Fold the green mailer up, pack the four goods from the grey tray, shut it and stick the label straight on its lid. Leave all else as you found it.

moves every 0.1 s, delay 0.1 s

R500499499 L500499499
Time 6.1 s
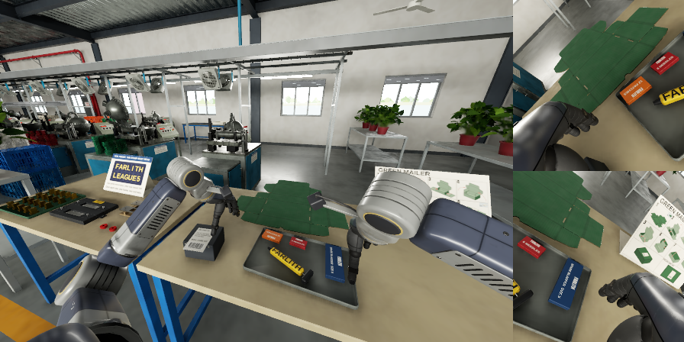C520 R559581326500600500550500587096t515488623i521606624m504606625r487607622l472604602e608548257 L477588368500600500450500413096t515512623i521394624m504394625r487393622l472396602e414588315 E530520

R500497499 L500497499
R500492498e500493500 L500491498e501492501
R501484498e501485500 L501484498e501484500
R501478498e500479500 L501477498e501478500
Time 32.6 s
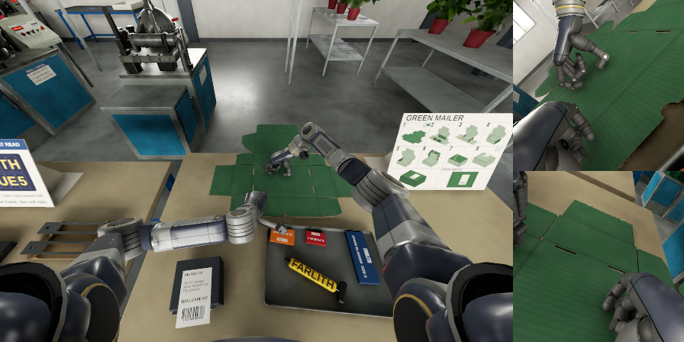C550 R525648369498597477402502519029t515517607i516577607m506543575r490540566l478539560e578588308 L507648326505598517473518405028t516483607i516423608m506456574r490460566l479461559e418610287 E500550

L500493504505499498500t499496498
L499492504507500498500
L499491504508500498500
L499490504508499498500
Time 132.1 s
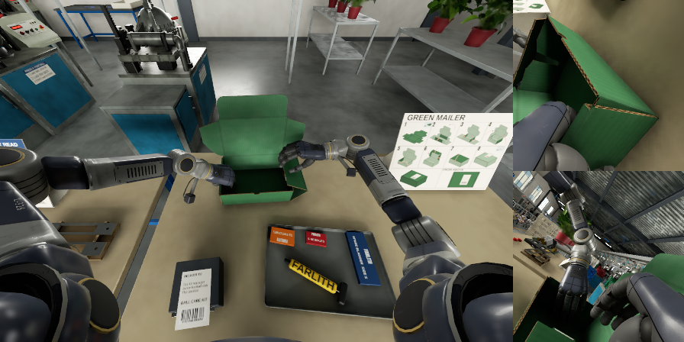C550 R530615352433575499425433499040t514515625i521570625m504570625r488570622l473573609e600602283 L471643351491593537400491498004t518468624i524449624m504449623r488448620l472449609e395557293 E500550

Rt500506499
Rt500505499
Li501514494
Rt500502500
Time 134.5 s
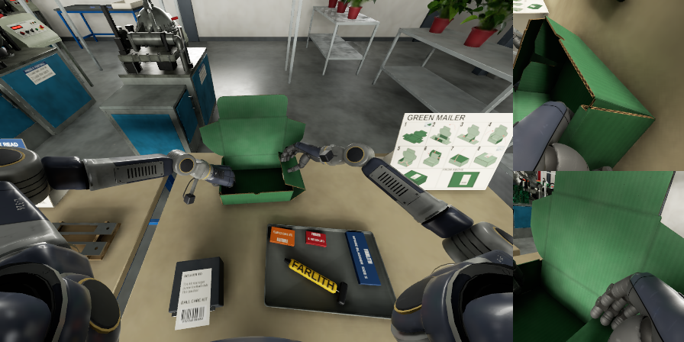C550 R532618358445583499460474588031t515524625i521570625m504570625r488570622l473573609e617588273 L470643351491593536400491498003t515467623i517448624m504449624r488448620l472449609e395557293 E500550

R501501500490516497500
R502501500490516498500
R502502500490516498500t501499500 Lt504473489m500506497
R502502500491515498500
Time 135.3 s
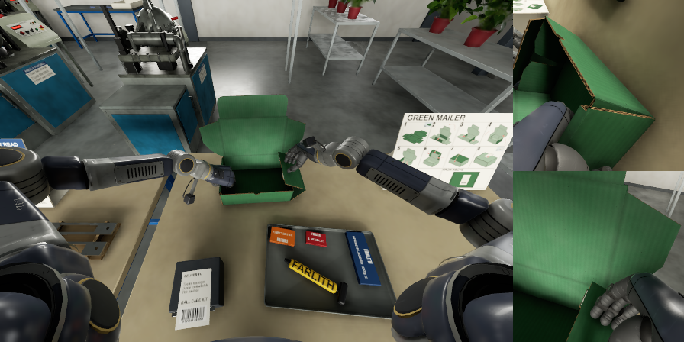C550 R533619358450586499495498600032t515523624i521570625m504570625r488570622l473573609e619576278 L470643351491593536400491498003t514467623i517448624m504449624r488448620l472449609e395557293 E500550

hold
hold
hold
R500500497502496499500t500497500i500503500m500503500r500503500l500502500e501495500
R501501495505491498500t500495500i500505500m500505500r500505500l500504500
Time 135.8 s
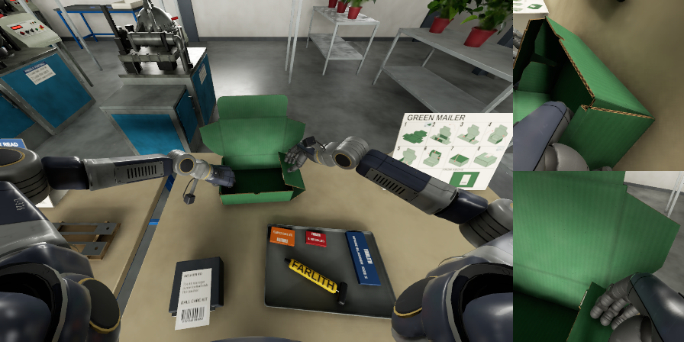C550 R533619358450587500495498600032t515523624i521570625m504570625r488570622l473573609e618577278 L470643351491593536400491498003t514467623i517448624m504449624r488448620l472449609e395557293 E500550

R502502494506489496500t499493500i500505500m500505500r500505500l500505500 Lt503473489i503515493
R502502494506488496500t499493500m500504500r500504500l500504500
R502501495507487496500t499492500i500504500m500504500r500504500l500504500
R503502495508486496500t499492500i500504500m500504500r500504500l500504500
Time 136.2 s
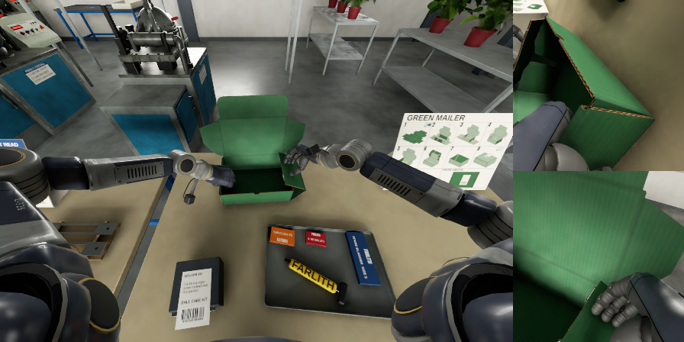C550 R534620356455590499475488596045t515516624i521576625m504576625r488577622l473579609e620575276 L470643351491593536400491498003t514467623i517448624m503449624r488448620l472449609e395557293 E500550

R504502495507485496500t500491500i500505500m500505500r500505500l500505500
R504502495507485497500t500492500i500504500r500504500
R504502495507485498500t500492499i500505500m500505500r500505500l500505500
R505502495507485498500t500498500i500505500m500505500r500505500l500504500e499512494
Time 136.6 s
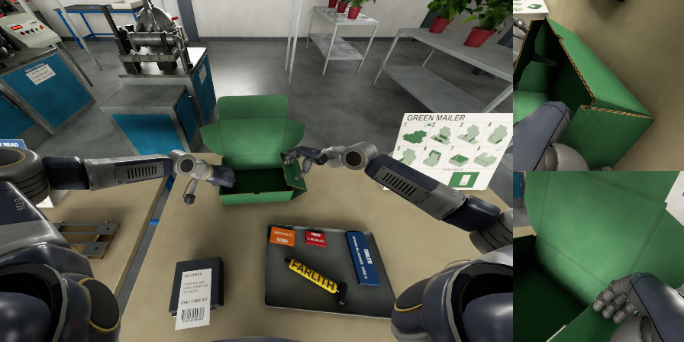C550 R536621354460592500454480587061t515506624i521583625m504582625r488582622l473585609e621579273 L470643351491593536400491498003t514467623i517448624m503449624r488448620l472449609e395557293 E500550

R507503496506485499500i500506500m500505500r500505500l500505500
R507503497506485499500t500499501i500507500m500505500r500505500l500502500
R507503497506485500500i500506500m500504500r500504500l500502500
R506503497507485500500t500497500i500505500m500504500r500504500l500504499
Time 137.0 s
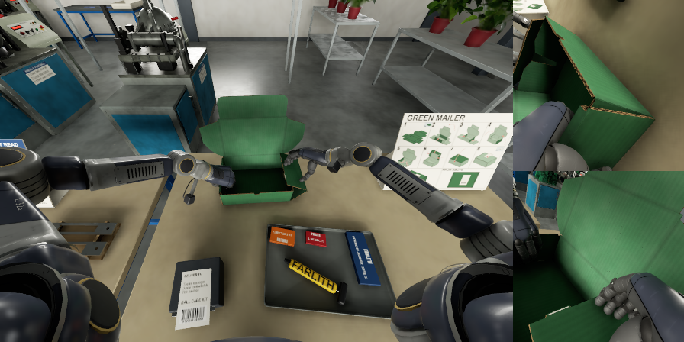C550 R539622353461592499438474574069t515505624i521591625m504587625r487588622l473589609e620584271 L470643351491593536400491498003t514467623i517448624m503449624r488448620l472449609e395557293 E500550

R507503498507485502500t500497500i500504500m500504500r500504500l500505498
R507504499506485504500t500495500i500505500m500505500r500505500l500505498
R506506500506486507500i500503500m501505500
R505507500506488510500i500499500e488518502
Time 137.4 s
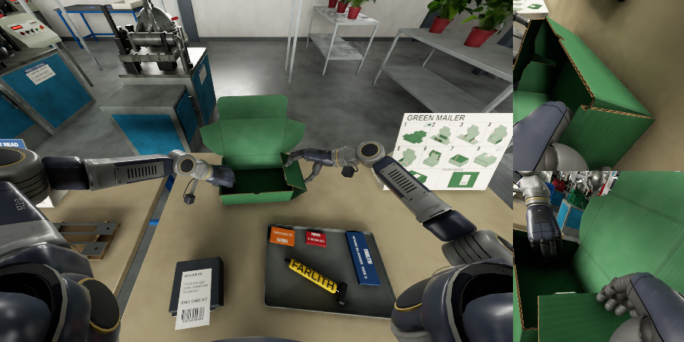C550 R542624353455589499424462553081t515500625i521598625m504594625r487594622l473595607e615594270 L470643351491593536400491498003t514467623i517448624m503449624r488448620l472449609e395557293 E500550

R504507500507489513500i500497500
R503508500507490515500t500501500i500496500m500499500r500499500l500499500 Lt502473489
R500508501506491516500t501504500i500498500m500498500
R499507502505493514500t501510501i500496501m500496501
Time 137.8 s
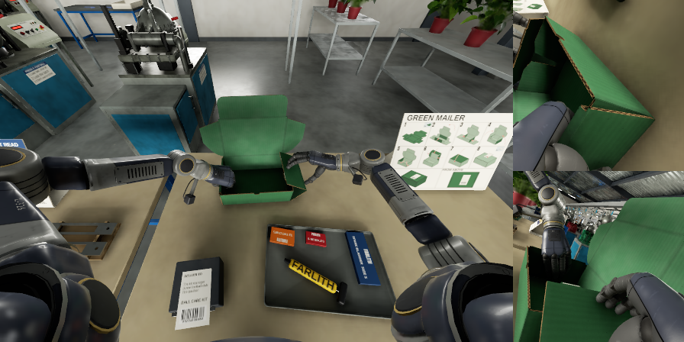C550 R543626353439579500427444539080t515500625i521594625m504596625r487594622l473595607e610601270 L470643351491593536400491498003t514467623i517448624m503449624r488448620l472449609e395557293 E500550

R499504501503496509500t501513500i500494501m500494500
Rt500497499i500501500m500499500l500498501
Rt499492499i500502499
hold
